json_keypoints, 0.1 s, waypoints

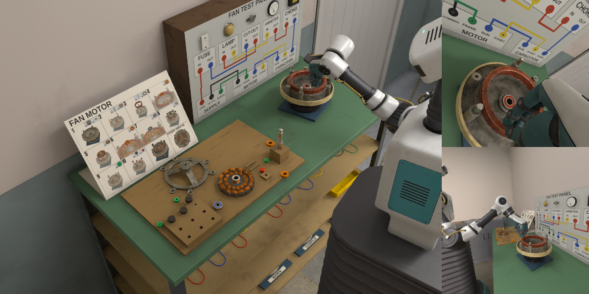R 497 -467 155, 0 1 -100, 80 -61 -1, 0, tips 15 42 124, 24 50 125, 6 51 125, -10 41 60, -21 40 54. Base. Camera -77 830 1098, 46 -58 -67, -80 -60 -4
{"arm": {"points": [497.0, -468.2, 274.6, 488.9, -461.3, 154.6, 504.8, -473.4, 154.5], "thumb": [14.9, 41.7, 124.1], "index": [24.0, 49.9, 125.3], "middle": [6.4, 50.7, 124.8], "ring": [-10.2, 40.8, 60.2], "little": [-21.4, 40.4, 54.4]}, "base": [0.0, 0.0, 0.000]}

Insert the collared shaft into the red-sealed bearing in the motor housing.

{"arm": {"points": [496.2, -454.6, 296.0, 487.7, -448.7, 176.0, 504.9, -458.9, 176.0], "thumb": [15.9, 45.9, 123.4], "index": [23.4, 48.1, 124.6], "middle": [6.3, 49.2, 124.1], "ring": [-10.4, 41.0, 60.1], "little": [-20.7, 39.5, 54.9]}, "base": [-0.1, -0.4, -0.001]}
